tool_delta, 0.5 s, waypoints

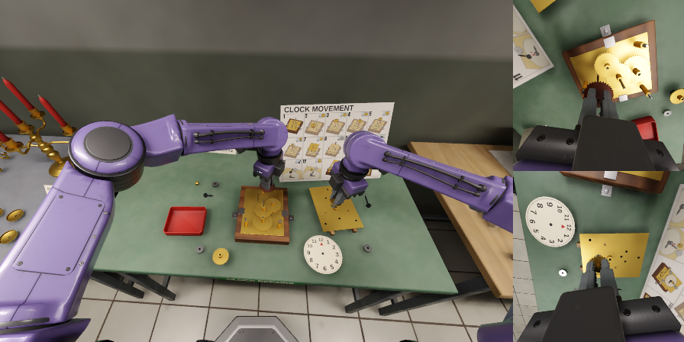R 248 550 351, 0 100 0, -28 0 96, 11. L 35 553 410, 0 100 0, -53 0 -85, 12. Base. Head 0 50. Camera 697, 0 77 64, 100 0 0

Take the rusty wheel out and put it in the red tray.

R500500500500500500490 L431570491500500457489 B500500500
